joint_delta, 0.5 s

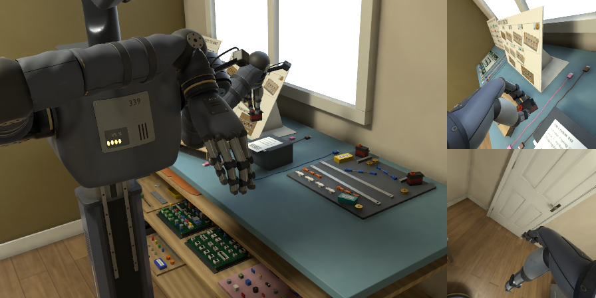R joints 113 8 -86 108 77 -96 99, 435 73 1168, 0 0 -100, 100 0 0, 96, tips 15 -12 123, 21 106 124, 4 106 125, -13 107 122, -28 104 102. L joints -42 10 118 103 6 -106 52, -289 603 969, 0 1 -100, 96 -28 0, 16, tips 15 -32 124, 24 -62 125, 6 -62 126, -10 -43 56, -22 -42 51. Torso joints 728. Base. Camera 1106 -311 1544, -80 45 -40, 50 86 -5

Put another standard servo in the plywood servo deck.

L468450595366463552547485t501488496i499506498m500506497r500501500l500500500 B500500500
